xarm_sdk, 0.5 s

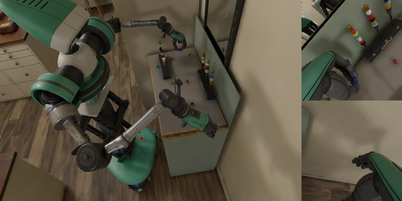R 578 -173 1158, 0 0 -100, 100 0 0, 96, tips 15 -12 123, 21 106 124, 4 106 125, -13 107 122, -28 104 102. L 402 503 1015, 1 0 -100, -100 -6 -1, 11, tips 16 -32 124, 24 -57 125, 6 -57 124, -10 -40 60, -21 -39 54. Base. Camera 580 -575 1865, -25 57 -78, 96 23 -14
right.set_servo_cartesian([578.2, -173.0, 1158.0, -179.9, 0.0, 90.0])
right.set_gripper_position(850)
right.move_thumb(14.9, -12.0, 123.1)
right.move_index(21.1, 105.6, 124.2)
right.move_middle(3.9, 106.3, 125.3)
right.move_ring(-12.5, 106.7, 121.6)
right.move_little(-28.2, 104.4, 102.2)
left.set_servo_cartesian([402.0, 503.0, 1015.3, -179.7, 0.0, -86.7])
left.set_gripper_position(94)
left.move_thumb(15.5, -31.5, 124.0)
left.move_index(23.7, -56.9, 125.2)
left.move_middle(5.5, -57.4, 124.5)
left.move_ring(-9.9, -40.2, 60.0)
left.move_little(-21.2, -39.5, 54.4)
base.move(0.0, 0.0, 0.0)

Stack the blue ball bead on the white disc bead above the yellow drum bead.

right.set_servo_cartesian([578.1, -173.0, 1158.3, -179.9, 0.0, 90.0])
left.set_servo_cartesian([317.9, 448.7, 1069.4, -180.2, -0.2, -104.1])
left.set_gripper_position(0)
left.move_thumb(16.0, -44.9, 119.8)
left.move_index(22.0, -49.7, 122.6)
left.move_middle(5.5, -51.2, 121.6)
left.move_ring(-9.9, -41.2, 57.0)
left.move_little(-21.2, -40.5, 52.4)
